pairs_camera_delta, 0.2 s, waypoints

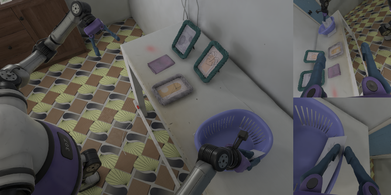R 373 215 723, 83 17 53, 36 56 -74, 12. L -178 -234 932, 58 81 -2, -80 58 15, 100. Camera 865, -11 -57 -81

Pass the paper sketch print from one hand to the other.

R: position x=+0 y=-1 z=+0 rotation rx=-0.2 ry=+0.0 rz=-0.1 grip=-12
